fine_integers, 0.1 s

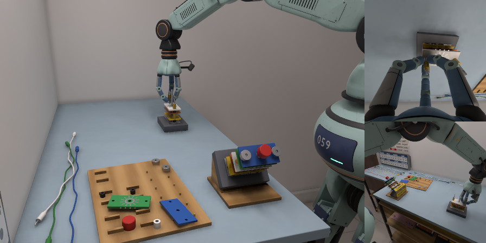R 425 -505 103, 1 5 -100, 43 90 5, 8, tips 0 -11 147, 12 6 147, -11 7 147. Base. Camera 708 654 405, -26 -91 -32, -96 28 0
42507,-50476,10350,6887,30613,818,824,0,-1073,14692,1166,581,14708,-1053,694,14675,0,0,0

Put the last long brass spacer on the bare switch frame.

42506,-50473,10358,6887,30615,817,8919,0,-6373,15192,5266,3081,15208,-5752,3394,15075,7,1,1
